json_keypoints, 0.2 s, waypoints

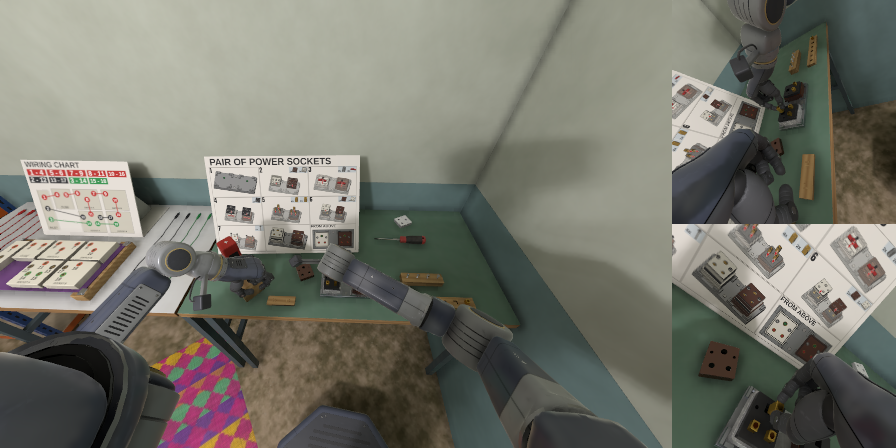R 518 94 72, 0 0 -100, 99 13 0, 1, tips 15 35 125, 16 60 125, 6 43 71, -10 41 62, -21 40 56. L 384 280 132, 0 0 -100, -64 77 0, 4, tips 17 -33 107, 18 -61 108, 6 -43 74, -10 -40 66, -21 -39 60. Base. Camera 114 16 693, 70 12 -70, 17 -99 0
{"right": {"points": [518.6, 94.1, 192.0, 507.9, 93.0, 72.0, 528.8, 95.7, 72.0], "thumb": [15.0, 35.4, 124.7], "index": [15.8, 59.7, 125.3], "middle": [6.0, 43.4, 70.6], "ring": [-9.6, 40.9, 62.3], "little": [-21.5, 40.0, 56.4]}, "left": {"points": [384.0, 280.1, 252.0, 376.6, 289.4, 132.0, 392.0, 271.0, 132.0], "thumb": [17.2, -33.2, 106.8], "index": [18.0, -60.9, 107.7], "middle": [6.3, -43.4, 73.9], "ring": [-9.6, -40.1, 65.9], "little": [-21.4, -38.7, 59.7]}, "base": [0.0, 0.0, 0.000]}

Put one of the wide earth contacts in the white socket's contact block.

{"right": {"points": [519.6, 95.6, 185.7, 509.3, 94.7, 65.8, 529.2, 96.8, 65.7], "thumb": [15.2, 38.1, 124.1], "index": [16.5, 56.9, 124.8], "middle": [5.9, 43.5, 70.7], "ring": [-9.6, 40.9, 62.1], "little": [-21.2, 39.6, 56.8]}, "left": {"points": [384.1, 280.1, 251.9, 376.6, 289.6, 131.9, 392.1, 271.0, 132.0], "thumb": [17.1, -33.2, 106.8], "index": [17.8, -61.4, 107.5], "middle": [6.2, -44.0, 73.8], "ring": [-9.6, -40.0, 65.8], "little": [-21.0, -38.8, 59.1]}}
